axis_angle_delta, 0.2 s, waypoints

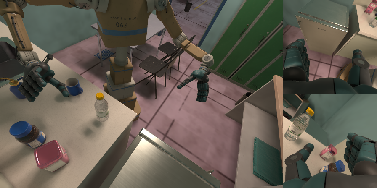R 441 -501 1155, 94 34 -7, 28 -61 74, 114, tips 0 -71 181, 43 68 184, 14 68 184, -14 68 184, -43 68 184. L 590 326 1028, 49 -65 -58, -69 -70 20, 156, tips 0 97 180, 43 -93 183, 14 -93 183, -14 -93 183, -43 -93 183. Camera 933 -344 1690, -51 37 -78, 40 90 16

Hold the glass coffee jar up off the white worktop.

right position: -1.4 -8.9 -5.8; rotation: 0.72 -0.08 -0.69 41.8; gripper: 11.3; thumb: 0.0 0.0 0.0; index: 0.0 -0.1 0.0; middle: 0.0 -0.1 0.0; ring: 0.0 -0.1 0.0; little: 0.0 -0.1 0.0
left position: 0.0 -0.1 0.0; rotation: -0.42 -0.87 0.28 0.1
